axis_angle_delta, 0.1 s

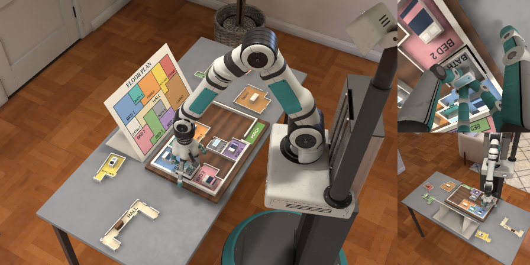R 470 2 66, -1 -1 -100, 93 -36 0, 17, tips 0 -17 147, 89 -29 145, 10 13 147, -9 13 147, -89 -29 145. Base. Camera 238 1097 1505, 11 -66 -75, -99 -17 0

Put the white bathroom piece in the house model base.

position: 0.0 0.0 -0.4; rotation: 0.87 0.49 0.00 0.2; gripper: 0.2; thumb: 0.0 1.1 -0.6; index: 0.0 0.0 0.0; middle: -0.1 -0.9 -0.4; ring: 0.1 -0.9 -0.4; little: 0.0 0.0 0.0
base: 0.0 0.0 0.0
